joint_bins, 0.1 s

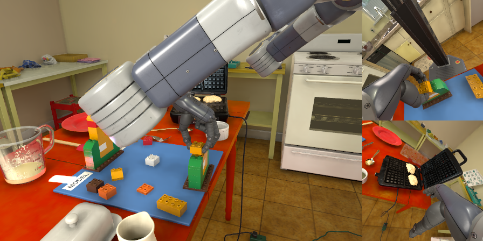R joints 15 53 61 97 -11 -113 -75, 399 -502 238, 0 0 -100, 100 -1 0, 96, tips 15 -12 123, 21 106 124, 4 106 125, -13 107 122, -28 104 102. L joints 35 55 -88 87 91 -98 -101, 339 88 114, 0 0 -100, 91 42 0, 25, tips 13 -25 124, 26 -63 125, 8 -66 125, -10 -43 56, -22 -42 51. Torso joints 625. Base. Camera -2 584 414, 58 -73 -35, -79 -62 -2

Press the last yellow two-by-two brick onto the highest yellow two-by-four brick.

128 128 128 128 128 128 128 255 128 128 128 128 128 128 128 128 128 128 128 128 128 128 128 129 127 128 129 127 129 130 26 128 128 128 128 128 128 128 128 128 128 128 128 128 128 128 128 128 128 128
